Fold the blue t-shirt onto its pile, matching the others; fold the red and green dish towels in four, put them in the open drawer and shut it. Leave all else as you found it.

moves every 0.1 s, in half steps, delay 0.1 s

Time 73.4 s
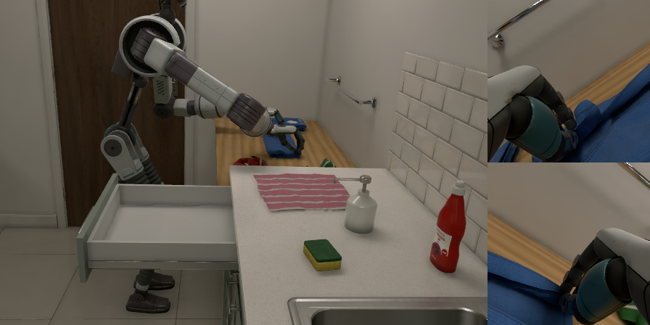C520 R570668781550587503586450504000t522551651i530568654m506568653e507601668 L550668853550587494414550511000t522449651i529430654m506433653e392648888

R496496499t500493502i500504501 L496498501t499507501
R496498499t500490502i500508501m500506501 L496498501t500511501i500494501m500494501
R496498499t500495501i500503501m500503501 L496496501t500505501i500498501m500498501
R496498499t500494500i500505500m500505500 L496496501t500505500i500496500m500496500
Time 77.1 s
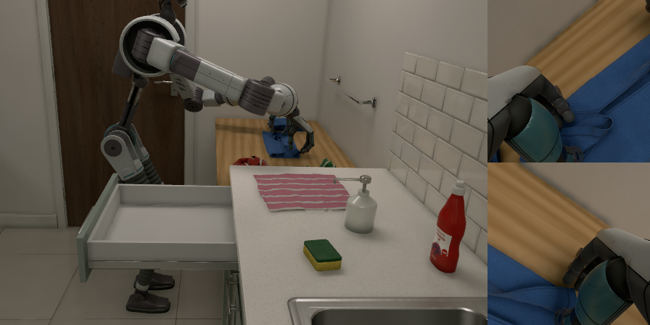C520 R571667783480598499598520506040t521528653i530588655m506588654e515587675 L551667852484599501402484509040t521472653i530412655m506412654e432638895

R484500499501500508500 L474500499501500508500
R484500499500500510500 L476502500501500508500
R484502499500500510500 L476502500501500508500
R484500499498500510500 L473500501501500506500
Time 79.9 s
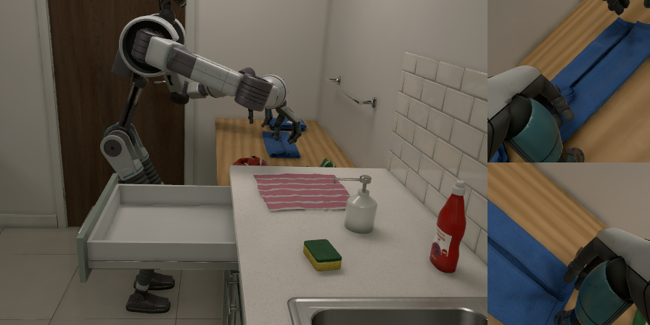C520 R554655780483599496595517525044t521526653i530591655m506590654e512581663 L523656848486599503404485525045t522474653i530409655m506409654e412631908

R514492490503470494500e491480474 L506486469497524495500
R514490490505470495500e491484474 L504486468497524495500
R512494490505470495500e491490474 L504488468498524498500
R514492488503470494500e490488476 L506486469498524498500
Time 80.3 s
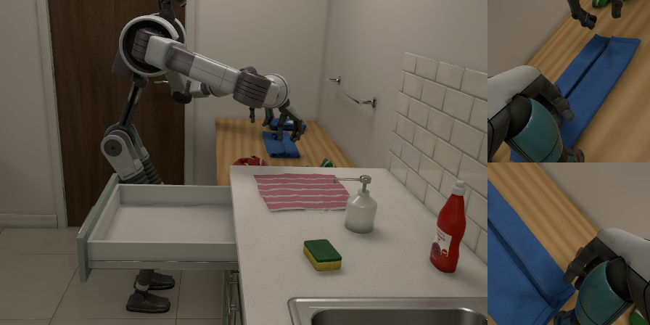C520 R557653779488599495588512546045t521525653i530591655m506591654e511577658 L525653841489599504410489542045t522475653i530409655m506409654e416630908

R516490491503470494500e491484480 L508486469497524495500
R516490491505472495500 L505486470497526495500
R512494490505472495500 L503488470498526498500
R512494490503470496500 L506488467498524498500
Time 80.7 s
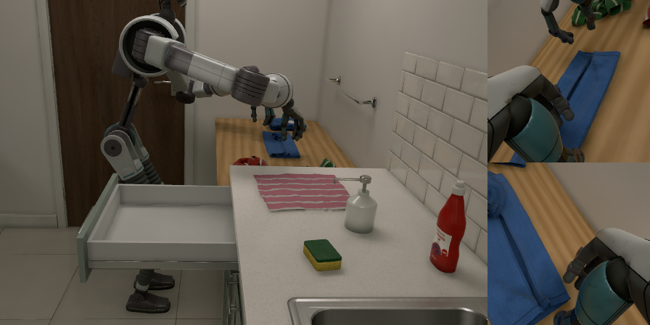C520 R561651777494600496576508565045t521525653i530591655m506591654e509574654 L526650835493600505419491558045t522475653i530409655m506409654e421629907

R513500496503470496500 L510500455496526497500
R511506504504470499500 L516510444496528497500
R509510508504470499500 L517514438498530500500
R510508510504470499500e507492507 L519514438498530500500
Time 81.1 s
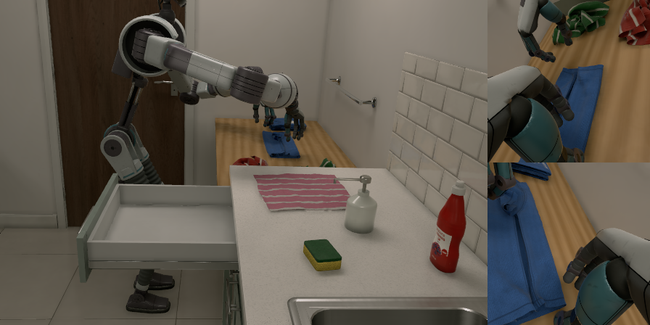C520 R563651776497600497560504580045t521525653i530591655m506591654e508572652 L528650825496600504432494573046t522475653i530409655m506409654e428631904

R511510508504472499500e506494509 L519514438498530500500
R509510508504472499500e506502509 L519514438498530500500
R506512509504470499500e504508511 L517512438498530500500
R506512509504470499500e506514513 L517516438496530497500
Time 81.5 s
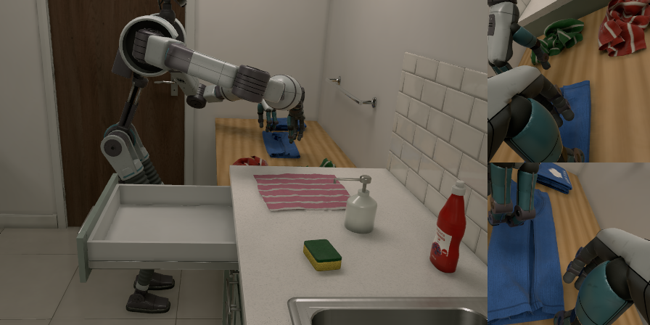C520 R565653778499600499541501591045t521525653i530591655m506591654e510572654 L533653812497600504450495587046t522475653i530409655m506409654e440634897

R511508508504470499500e505516515 L519514438496530497500
R507512507504470501500e505522517 L517518438498530500500
R509508508504470499500e505524519 L517512438498530500500
R509510508504470499500e504526521 L517512438498530500500
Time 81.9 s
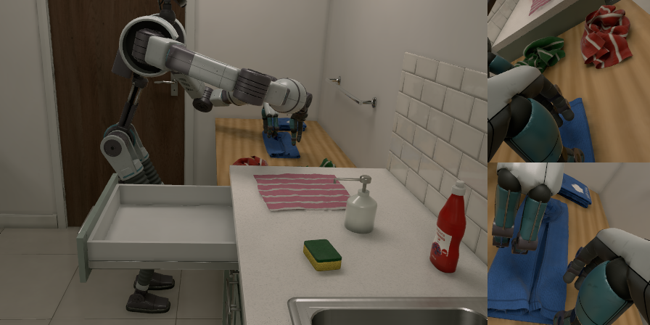C520 R567656780499600502520498598045t521525653i530591655m506591654e511575657 L536656799499600503471496596046t522475653i530409655m506409654e450636888

R509512508504470499500e506528525 L517516438498528500500
R509510508504472499500e506524525 L519514442498526498500
R505506507502482498500 L511508463498518500500
hold
